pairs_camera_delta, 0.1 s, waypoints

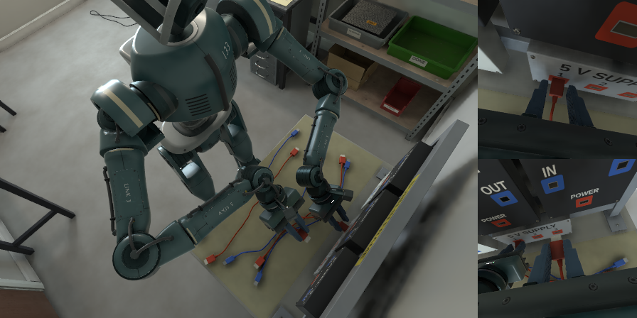R 165 196 720, 59 72 37, -67 69 -28, 20. L 322 201 851, 58 72 38, -66 68 -30, 30. Base. Camera 945, -8 -47 -88

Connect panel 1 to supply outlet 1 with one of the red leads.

R: position x=+2 y=-4 z=+1 rotation rx=+0.1 ry=+0.2 rz=+0.4 grip=-10 | L: position x=-15 y=-30 z=-5 rotation rx=+0.0 ry=-0.1 rz=+0.2 | base forward=+0 left=+0 turn_left=+0.0
